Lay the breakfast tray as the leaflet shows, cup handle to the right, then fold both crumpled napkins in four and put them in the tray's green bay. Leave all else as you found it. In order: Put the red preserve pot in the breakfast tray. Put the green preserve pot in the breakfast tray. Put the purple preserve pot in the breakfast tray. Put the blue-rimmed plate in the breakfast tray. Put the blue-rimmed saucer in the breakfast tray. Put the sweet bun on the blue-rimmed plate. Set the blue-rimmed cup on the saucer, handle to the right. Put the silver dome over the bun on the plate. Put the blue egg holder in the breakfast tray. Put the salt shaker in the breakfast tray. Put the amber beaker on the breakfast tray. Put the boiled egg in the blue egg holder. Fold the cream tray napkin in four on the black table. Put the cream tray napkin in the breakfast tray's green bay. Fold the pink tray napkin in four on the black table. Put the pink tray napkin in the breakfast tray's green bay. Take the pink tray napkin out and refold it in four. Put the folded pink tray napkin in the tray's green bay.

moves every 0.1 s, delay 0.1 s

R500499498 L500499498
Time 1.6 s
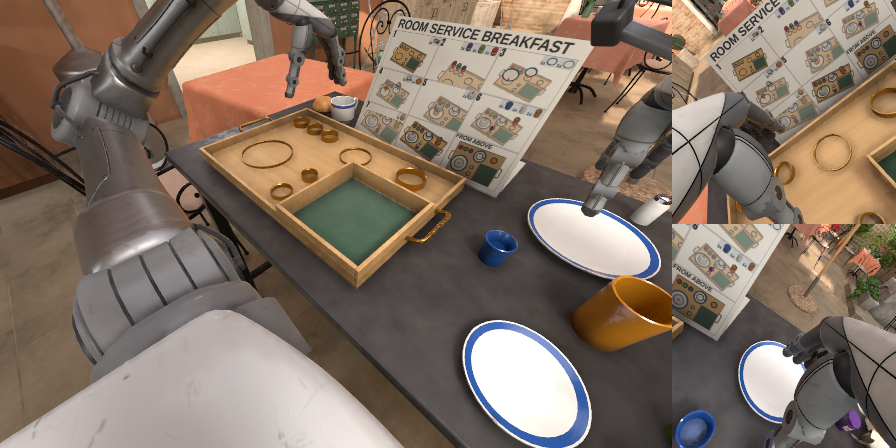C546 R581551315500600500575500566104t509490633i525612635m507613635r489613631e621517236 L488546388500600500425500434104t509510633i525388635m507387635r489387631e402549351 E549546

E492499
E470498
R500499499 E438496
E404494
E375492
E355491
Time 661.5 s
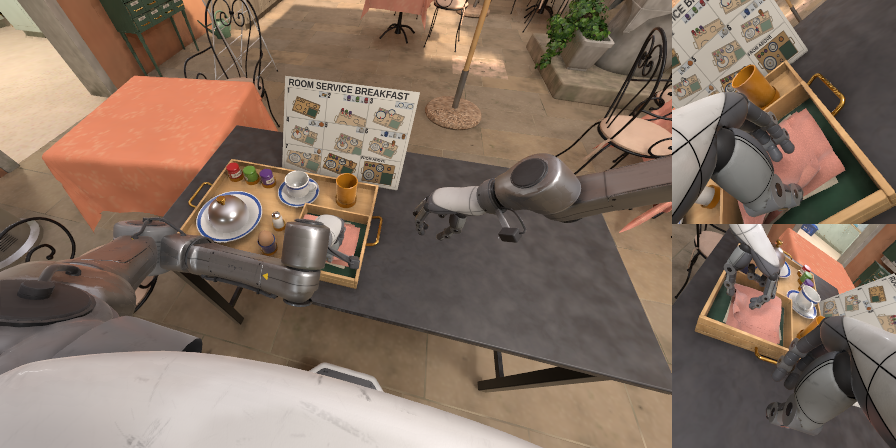C555 R554627332500600500416500554024t515531635i526570636m507571635r489544572e628519282 L496650331501600501479501402035t514475634i526424635m507424635r489456571e404616312 E514554

L500518498
L500513499
hold
hold
L499499499
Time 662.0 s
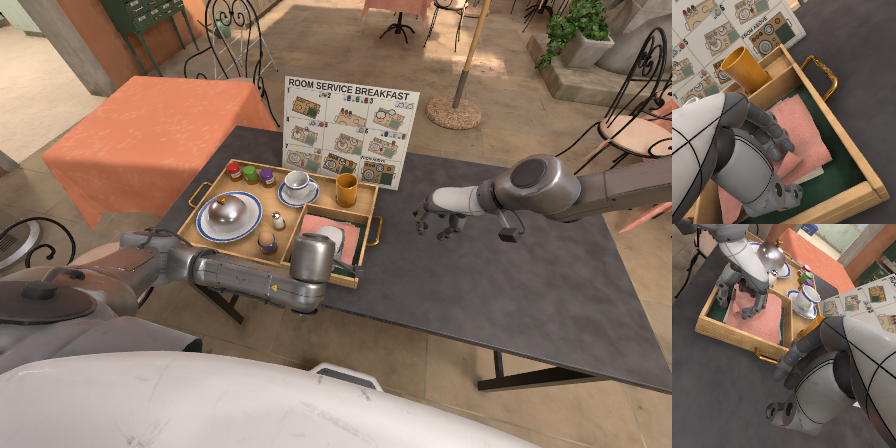C555 R554627332500600500416500554024t515531635i526570636m507571635r489544572e628519282 L496657331500600501480501402035t514475634i526424635m507424635r489456571e403618310 E514554

L499500499
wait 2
L500499499
hold
Lt501495500i500503500m500503500
L499501498t501493500i500504500m500505500
Li500504500m500505500
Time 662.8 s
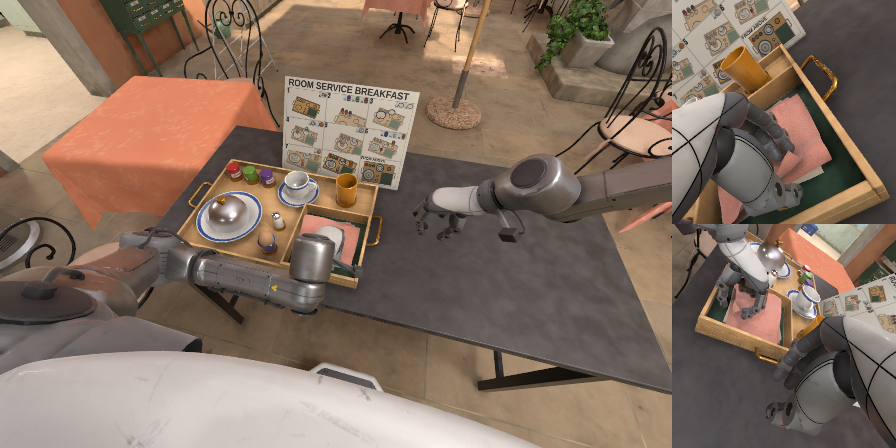C555 R554627332500600500416500554024t515531635i526570636m507571635r489544572e628519282 L496657331500600501480501402029t515471634i526426635m507426635r489456571e403618309 E514554

Lt501495500i500504500m500505500
Lt501496500i500504500m500505500
Lt501496500i500504500m500505500
Lt501496500i500505500m500505500
Lt501496500i500505500m500505500
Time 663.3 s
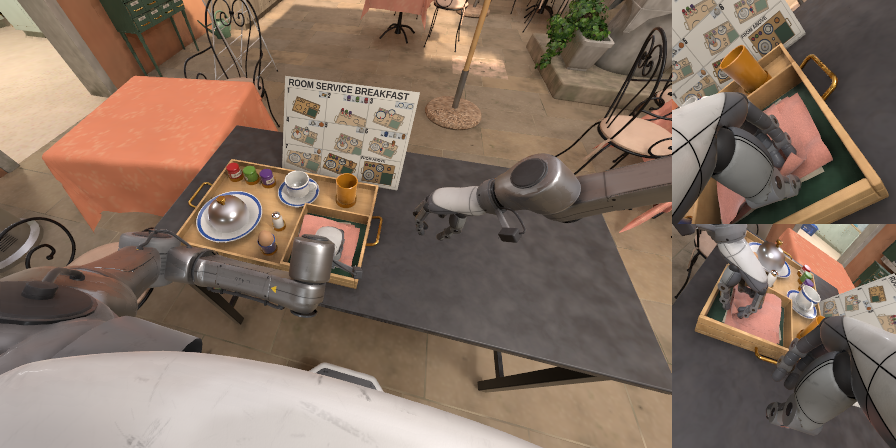C555 R554627332500600500416500554024t515531635i526570636m507571635r489544572e628519282 L496657331500600501480501402014t516464634i526433635m507434636r489456571e403618309 E514554

Lt501496500i500505500m500505500
Lt501496500i500505500m500505500
Lt501496500i500505500m500505500
Lt501496500i500505500m500506500
Lt501496500i500505500m500506500
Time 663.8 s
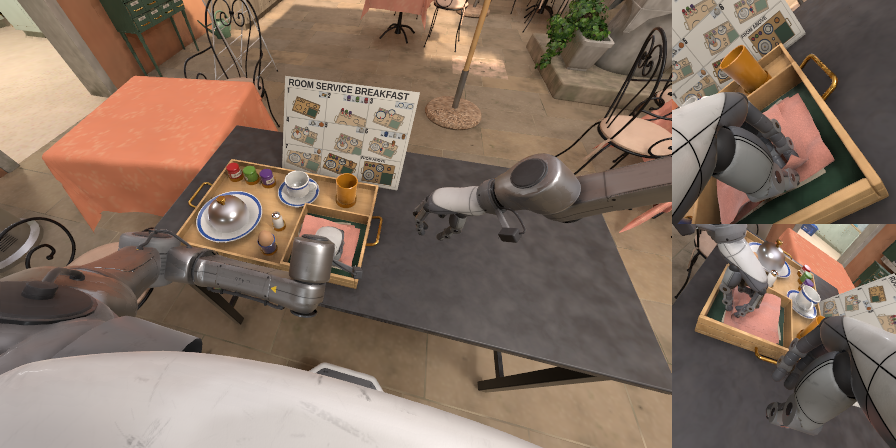C555 R554627332500600500416500554024t515531635i526570636m507571635r489544572e628519282 L496657331500600501480501402003t517459634i526440636m507441636r489456571e403618309 E514554

Lt501496500i500505500m500506499
Lt501495500i500506500m500507499
Lt501493500i499507499
Lt501495498i499504498m500504498
Lt502488497i498507498m499507497r500500499
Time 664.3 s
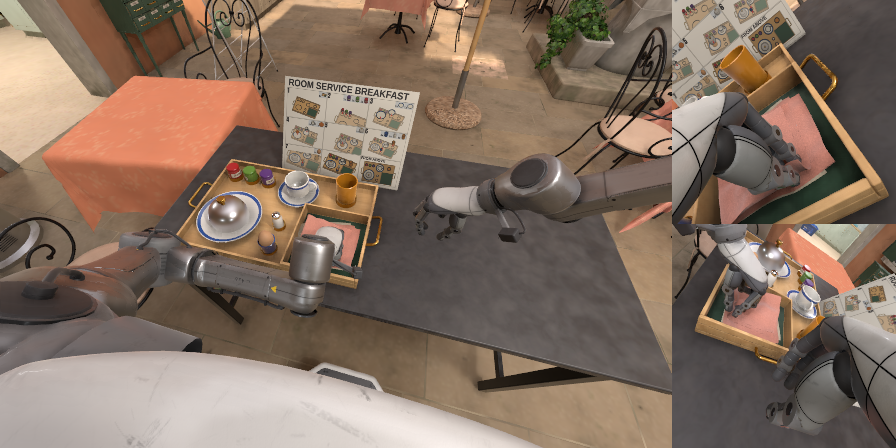C555 R554627332500600500416500554024t515531635i526570636m507571635r489544572e628519282 L496657331500600501480501402000t517460636i527444636m507444637r489456571e403618309 E514554

Lt502483494i498509497m499510495r500500497
Lt503480494i498508497
Lt502481494r500500497
Lt502481494r500500497
L499500500t502481494r500500497
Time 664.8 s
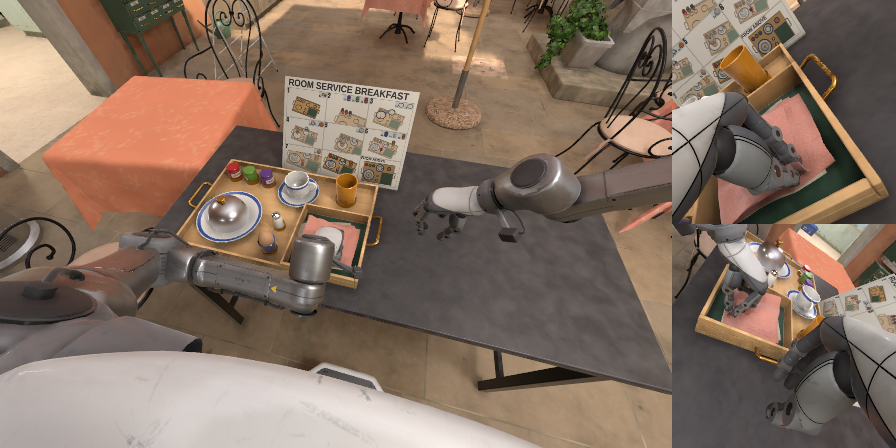C555 R554627332500600500416500554024t515531635i526570636m507571635r489544572e628519282 L496657331500600501480501402000t517459636i527445636m508445637r489456567e403618309 E514554

Lt502481494r500500497
Lt502481494r500499497
Lt502481494r500499497
Lt502481494r500499497
Lt502481494r500499497
Lt502481494
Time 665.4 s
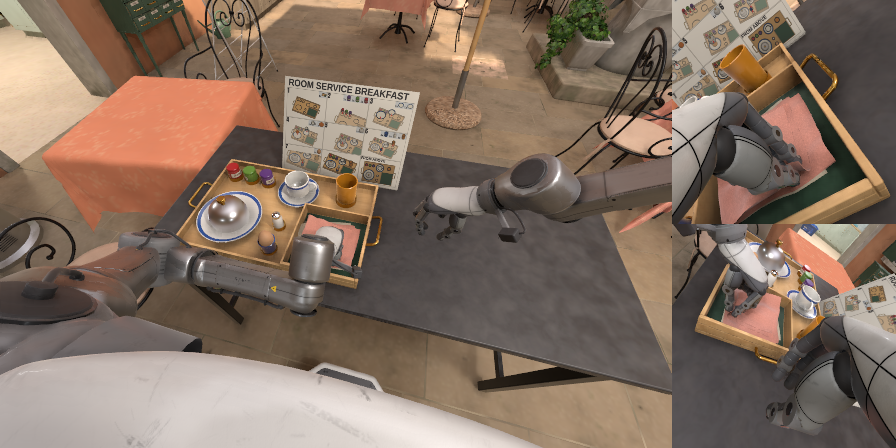C555 R554627332500600500416500554024t515531635i526570636m507571635r489544572e628519282 L496657331500600501480501402000t517459636i527445636m508445637r489455562e403618309 E514554

Lt502481494r500499499
Lt502481494r500499499
Lt502481494
Lt502481494
L500499499t502481494
L501499498t502481494
L503498498t502481494
L504498498t502481494
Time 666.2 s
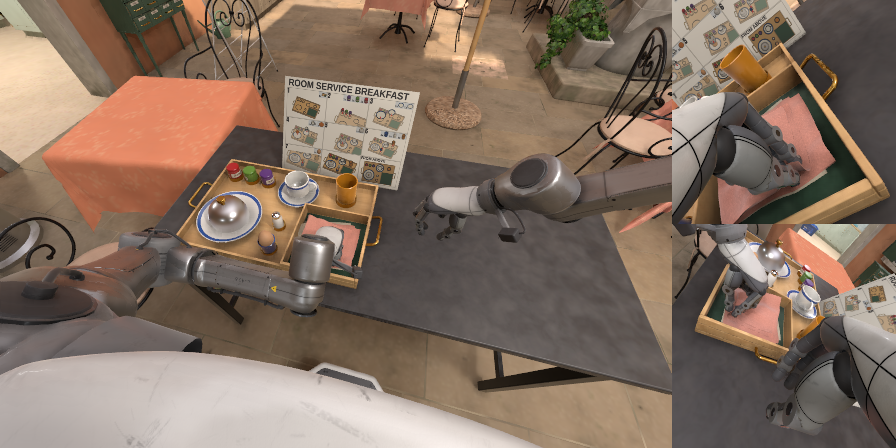C555 R554627332500600500416500554024t515531635i526570636m507571635r489544572e628519282 L497657330500600501480501402000t517459636i527445636m508445637r489454560e403618309 E514554

L505498498t502481494
L505498498t502481494
L505499498t502481494
L505499499t502481494
L504499499t502481494
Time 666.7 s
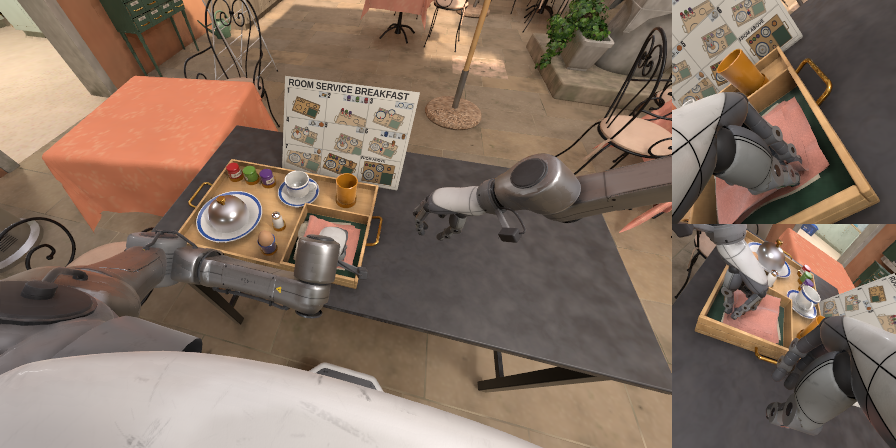C555 R554627332500600500416500554024t515531635i526570636m507571635r489544572e628519282 L499657330500600501480501402000t517459636i527445636m508445637r489454560e406619310 E514554

Lt502481494
Lt502481494
Lt502481494
Lt502481494
L500499499501500500500t502481494
Lt502481494
L501500498502500500500t502481494
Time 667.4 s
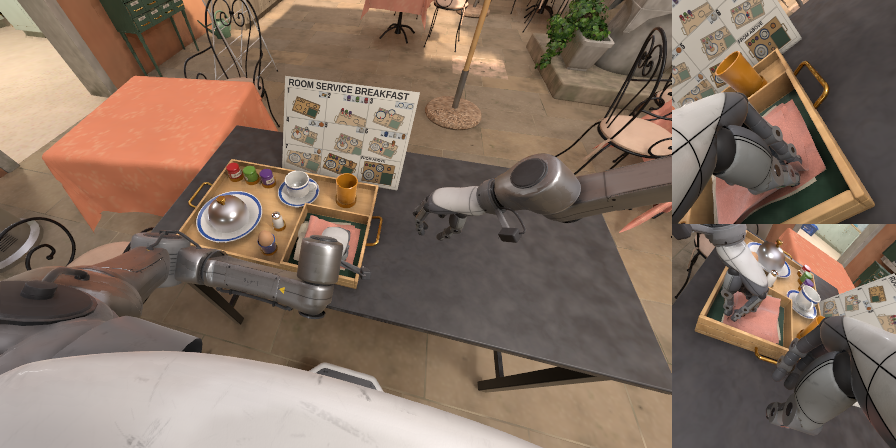C555 R554627332500600500416500554024t515531635i526570636m507571635r489544572e628519282 L500657330500600502480502402000t517459636i527445636m508445637r489454560e407620310 E514554

L502500498504500499500t502481494
L503500497505500499500t502481494
L503500497506501499500t502481494
L503501497506501499500t502481494
L502502497506500499500t502481494
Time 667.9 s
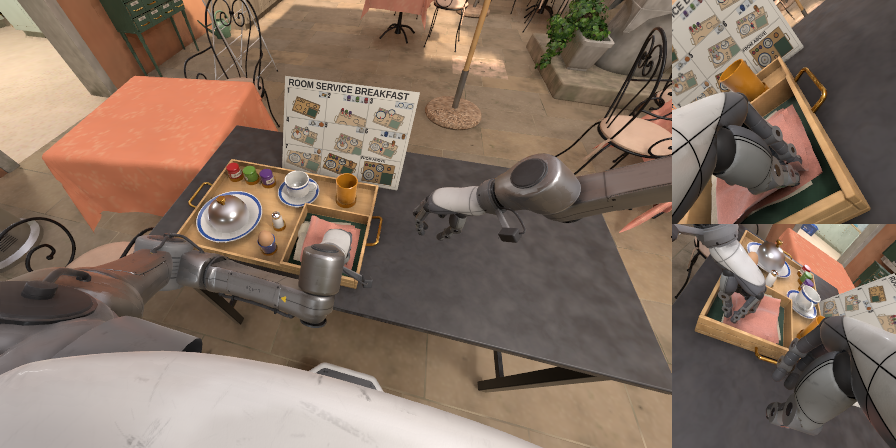C555 R554627332500600500416500554024t515531635i526570636m507571635r489544572e628519282 L502657330502599510479510403000t517459636i527445636m508445637r489454560e408621308 E514554

L501502497506500498500t502481494e500501499
L500502497506500498500t502481494
L499502498505500499500t502481494
L499502497504500499500t502481494
L499501498503500499500t502481494
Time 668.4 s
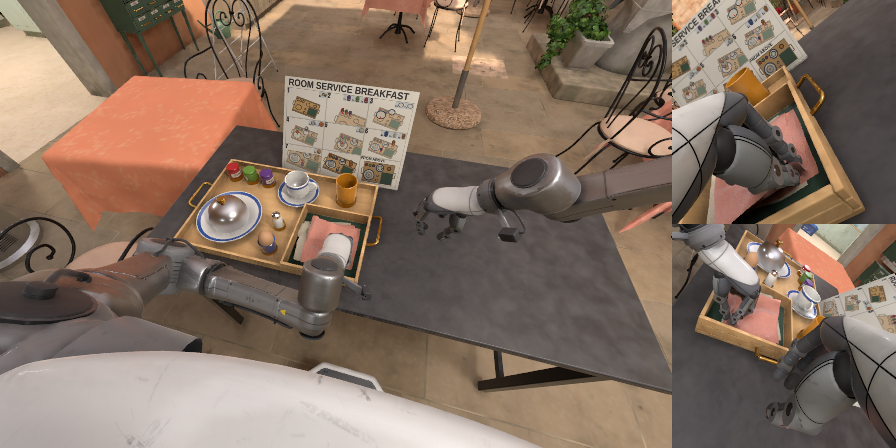C555 R554627332500600500416500554024t515531635i526570636m507571635r489544572e628519282 L502658329504598519480520404000t517459636i527445636m508445637r489454560e408622307 E514554

Lt502481494
R499499499 Lt502481494
Lt502481494
Lt502481494
Lt502482494
Lt501488496i498503499m498504497r500501503
L499500498t500499498i499494500m499495498r500501506
L499499497t499506498i499492499m499488499r500504508
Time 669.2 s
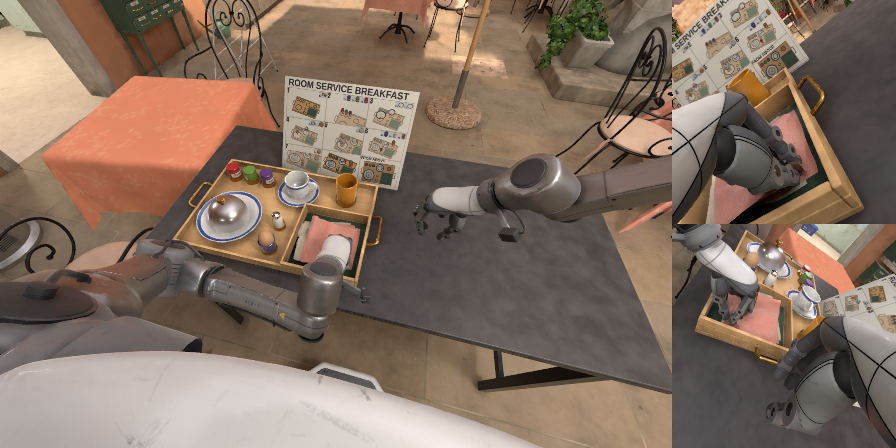C555 R554627332500600500416500554024t515531635i526570636m507571635r489544572e628519282 L502658329504598521480521404000t517459635i526442636m507442636r489455564e408622307 E514554

Lt499508499i500487500m499488499r500503508
Lt499509500i499490500r500501506
Lt499504500i500495500m500497500
Lt500501500
hold
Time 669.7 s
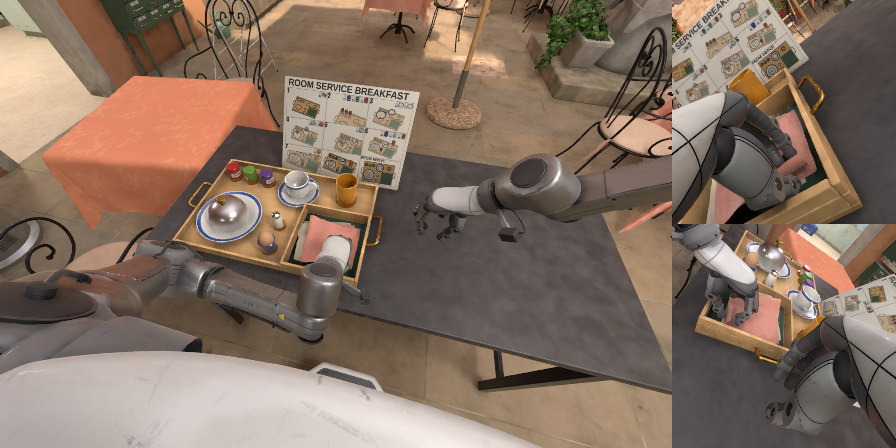C555 R554627332500600500416500554024t515531635i526570636m507571635r489544572e628519282 L502658328504598521480521404018t516467634i526432635m507432635r489457571e408623306 E514554

hold
L500495500499500501500
L500490501497500501500
L500482504495500501500
L499476506493501501500e502488515
L496470508492505502500e497480520
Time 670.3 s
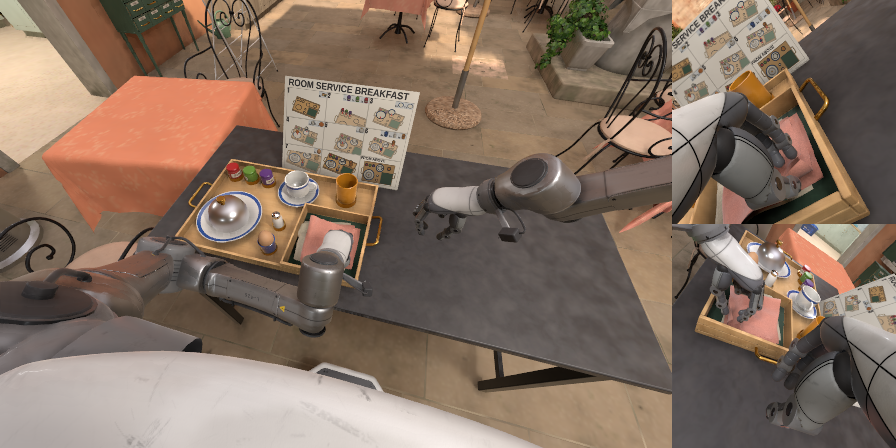C555 R554627332500600500416500554024t515531635i526570636m507571635r489544572e628519282 L502650330503599512478513403019t516467634i526432635m507432635r489457571e409620310 E514554

L493468509493509502500e490474521
L491473510495511502500
L490480511496512501500
L490485511498514501500
L490488510499517501500
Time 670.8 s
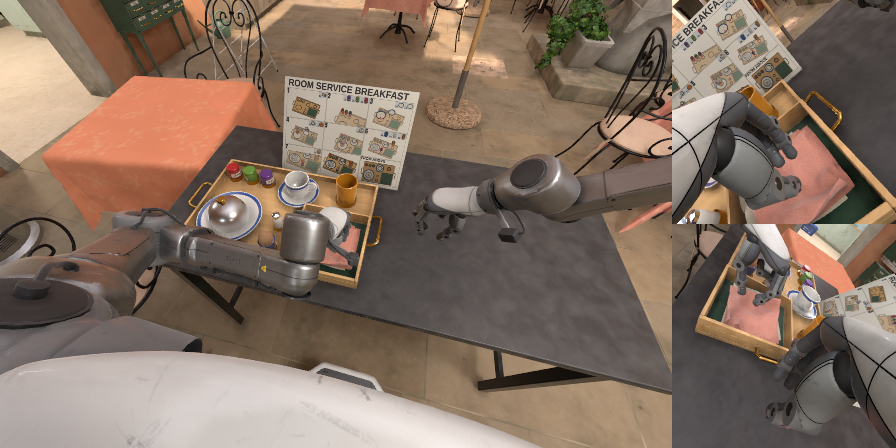C555 R554627332500600500416500554024t515531635i526570636m507571635r489544572e628519282 L498640335501600505460505408019t516467634i526432635m507432635r489457571e400607318 E514554

L489489511500517501500
L488489512500517500500
L488488513499517500500
L487488514499518500500
L487488514499517500500e474460502
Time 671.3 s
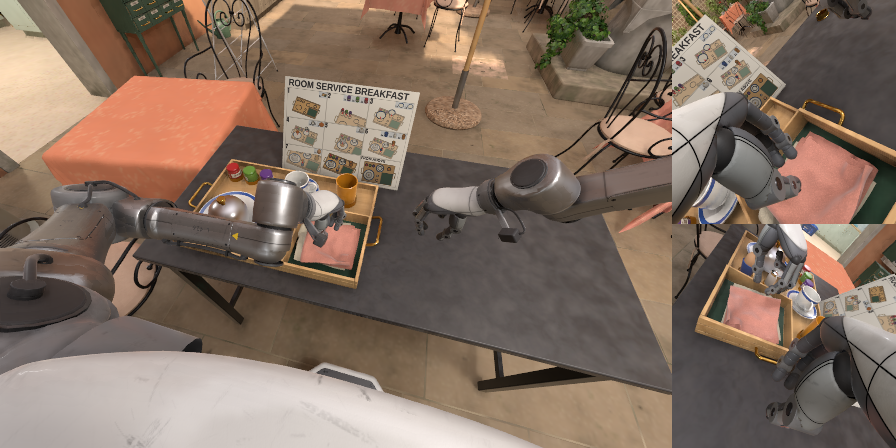C555 R554627332500600500416500554024t515531635i526570636m507571635r489544572e628519282 L492635341501600503434503425019t516467634i526432635m507432635r489457571e386590320 E514554

L487488514500517500500e477460501
L487488513499517500500e481462500
L487488513499517500500e484462500
L488489514499517500500e487462501
L488489514500517500500e489462501
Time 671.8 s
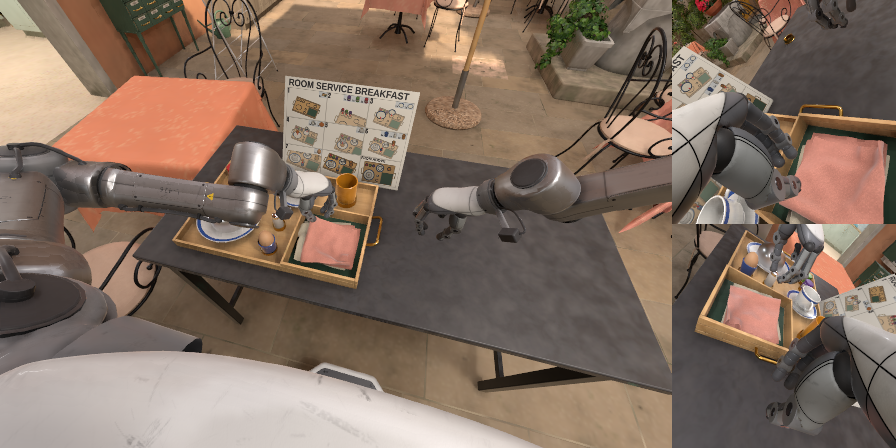C555 R554627332500600500416500554024t515531635i526570636m507571635r489544572e628519282 L486629349501600502414502449019t516467634i526432635m507432635r489457571e377570320 E514554

L488488514500517500500
L487488514499517500500
L487488514499517500500
L488488514499517501500
L488488513499517501500
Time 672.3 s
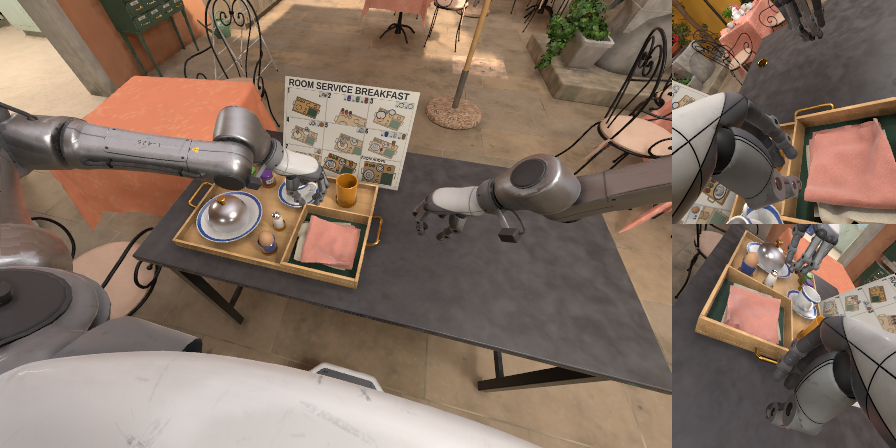C555 R554627332500600500416500554024t515531635i526570636m507571635r489544572e628519282 L480624356501600501403501478019t516467634i526432635m507432635r489457571e374552321 E514554

L488488513499516501500
L490489512500515500500
L492491509500513501500
L494493506500510501500
L496495504499506501500
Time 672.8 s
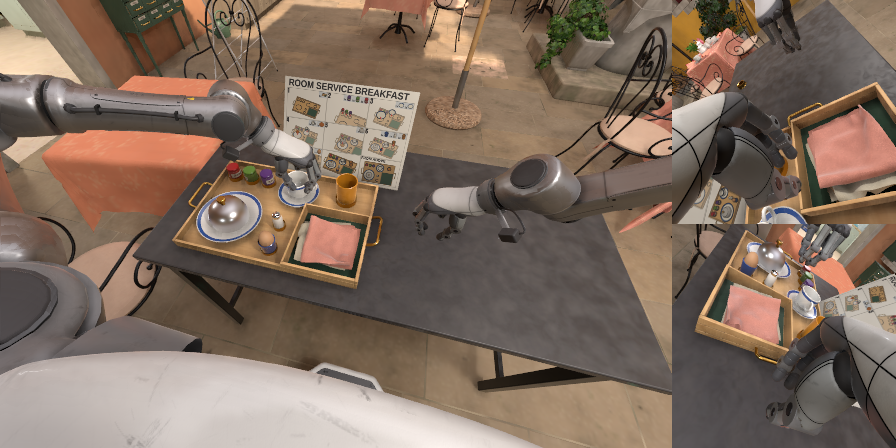C555 R554627332500600500416500554024t515531635i526570636m507571635r489544572e628519282 L474619362501600501400501503019t516467634i526432635m507432635r489457571e376545322 E514554

L498497501499503500500
hold
hold
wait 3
L501499498
hold
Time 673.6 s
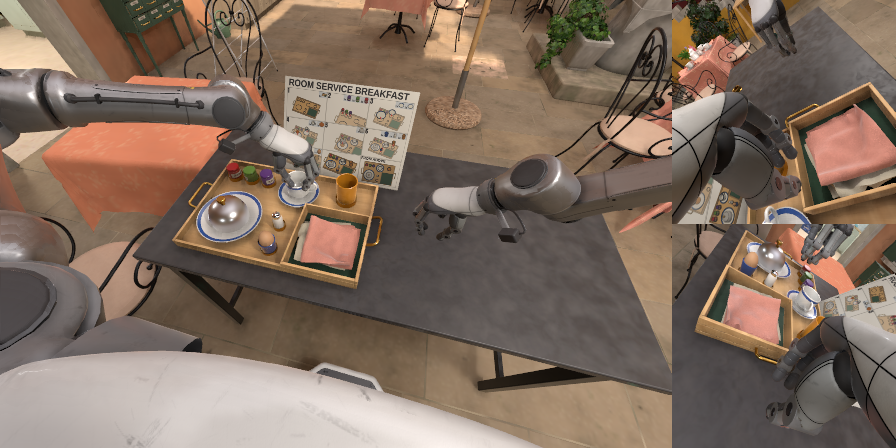C555 R554627332500600500416500554024t515531635i526570636m507571635r489544572e628519282 L474618362501600500400501505019t516467634i526432635m507432635r489457571e376545322 E514554

hold
hold
R502498498500501500500t500497500i500503500m500503500 L499498498t500503500i500497500m500497500
R504497497t499494499i500506500m500506500 L498496498500499500500t499506500i500493500m500493500
R507495495500502500500t499491499i500510500m500509500 L496494497t499509500i500490500m500490500
R509493493500504500500t498489500i500511500m500511500 L495492496500498501500t498511500i500489500m500489500
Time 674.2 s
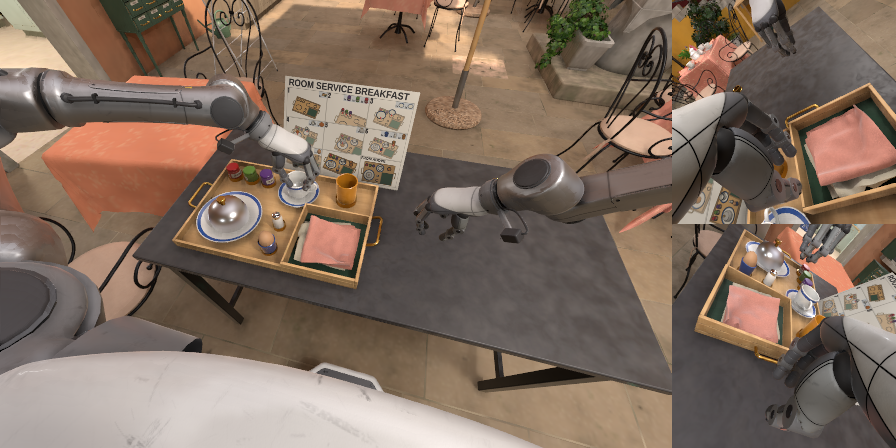C555 R556626331500600500417500556038t514524634i526578636m507578635r489544572e629518280 L473617362501600500400501504033t515474634i526424635m507424635r489457571e375544321 E514554

R512491492500505500500t498489500i500511500m500511500 L493490495500497501500t498511500i500489500m500489500
R514490491500505500500t498489500i500511500m500511500 L491489495500496500500t498511500i500489500m500489500
R515490491500505500500t498489500i500511500m500511500 L491488495500497500500t498511500i500489500m500489500
R515490491500505500500t498488500i500511500m500511500 L491489495500497500500t498511499i500489500m500489500
R515490491500506500500t498488500i500511500m500512500 L491489495500497500500t498512499i500489500m500489500
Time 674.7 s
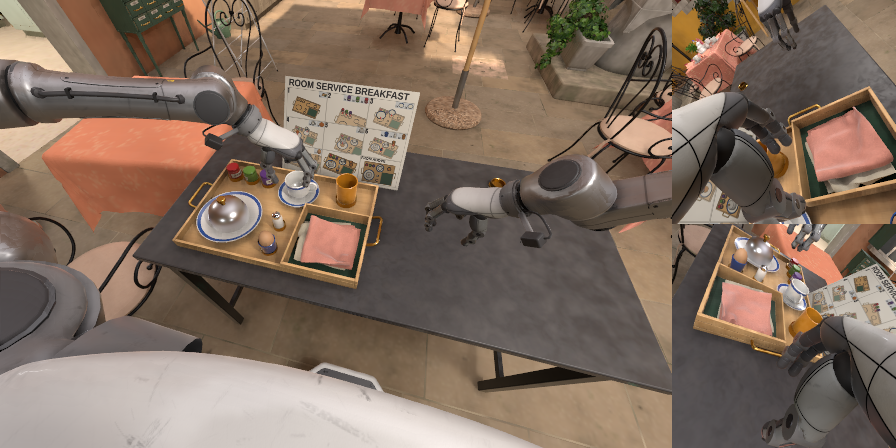C555 R562622327500600500422500563069t512508634i526594636m507594635r489544572e632513273 L469612360500600500400500498064t512489634i526409636m507409636r489457571e372540317 E514554

R515490490500506500500t498489500i500511500m500511500 L491488495500497500500t498512500i500489500m500489500
R514490490500505500500t498489500i500511500m500511500 L491488495500497500500t498512500i500489500m500489500
R514490491500505500500 L491488495500497500500t498510500i499490500m500490500
R515490491500506500500 L491489495500496500500
R514490491500506500500 L490488495500496501500
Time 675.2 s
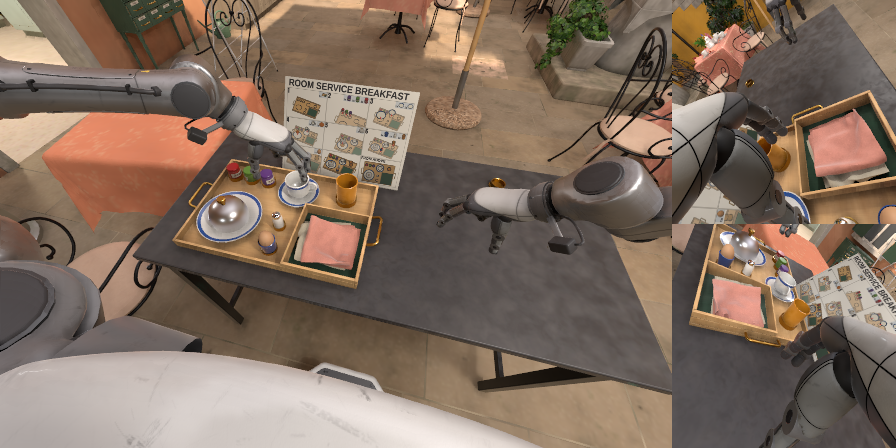C555 R570617323500600501430499571098t509493634i526608636m507608635r489544572e636508263 L464606358500600500400500491099t509506634i525392636m507392636r489457571e367536312 E514554

R514490491499505500500m500501500 L490489495500497501500
R515490491499505500500 L491488495500497500500
R515490491500505499500 L491489495500497500500
R516490491500506499500 L491488495500497500500
R515490491499506500500 L491488495500497500500
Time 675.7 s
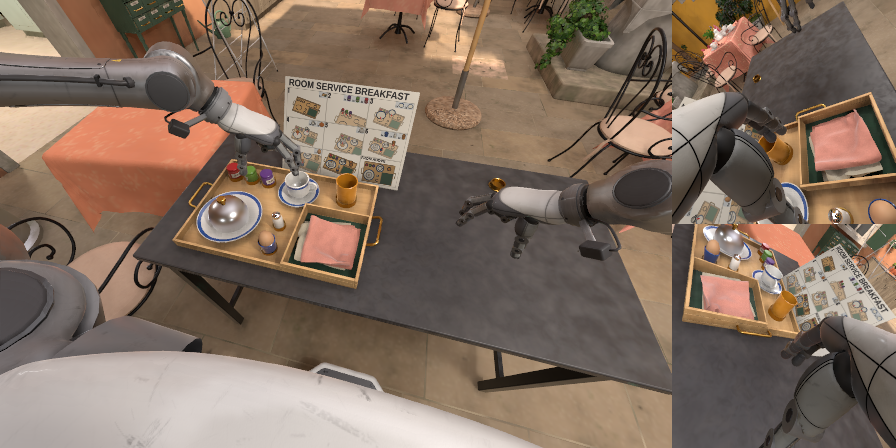C555 R577612319500600501436499577099t509494634i526608636m507609635r489544572e638504253 L459601356500600501401500487099t509507634i525392636m507392636r489457571e364531306 E514554

R515490491499505500500 L491488495500497500500
R515490490499505500500 L491489495500497500500
R515490491500505499500 L491489495499497500500
R513491492500505499500 L492490496499497500500
R510492493499504500500 L493491496500497500500
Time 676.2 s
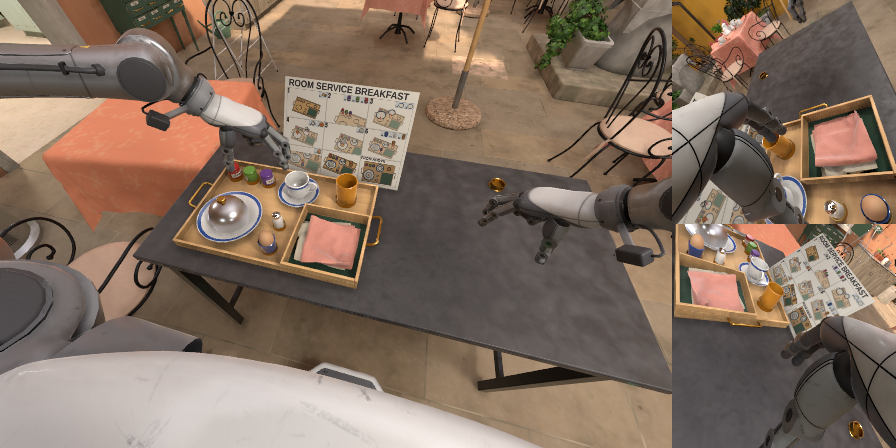C555 R585607315500600501445499583099t509494634i526608636m507609635r489544572e641504241 L454595354500600500402500481099t509507634i525392636m507392636r489457571e361528300 E514554

R507494495499503500500 L495493497
R505496496 L496495498500499501500
R503498497500501500500
L499499499
R499499499
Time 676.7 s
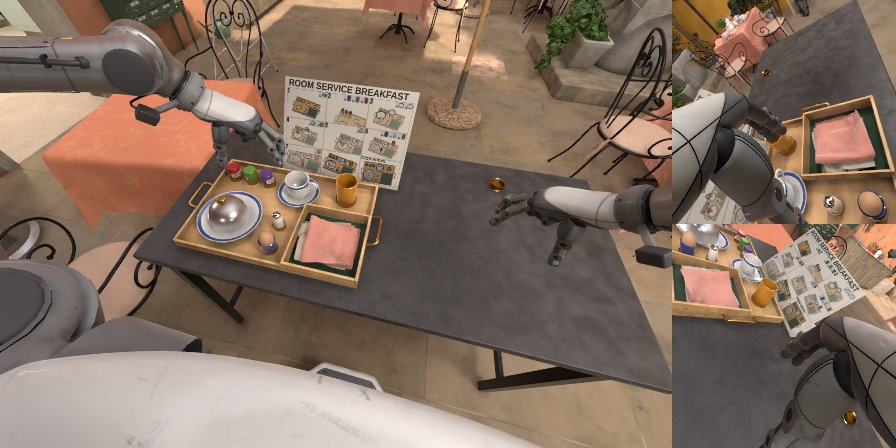C555 R587606313499600500447500585099t509494634i526608636m507609635r489544572e642505236 L453594354499600500402499479099t509507634i525392636m507392636r489457571e360526298 E514554

R499499499
hold
hold
hold
hold
